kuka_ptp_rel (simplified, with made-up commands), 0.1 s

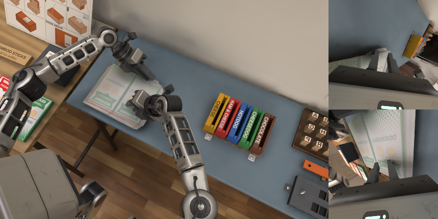R joints 88 10 -89 67 -59 60 -144, 491 116 49, -12 67 -73, 16 -71 -68, 24. L joints 80 33 -71 54 112 -73 27, 617 149 50, 17 -67 -73, 13 -72 69, 24. Torso joints 196. Base. Camera 253 -224 906, 32 26 -91, 63 -77 0

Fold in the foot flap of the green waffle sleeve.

R: PTP_REL {A1 0.05, A2 0.01, A3 0.01, A4 0.05, A5 0.00, A6 0.01, A7 0.05}
R: GRIP(25.7)
L: PTP_REL {A1 0.69, A2 -0.12, A3 0.16, A4 -0.21, A5 0.00, A6 -0.63, A7 0.36}
L: GRIP(26.0)
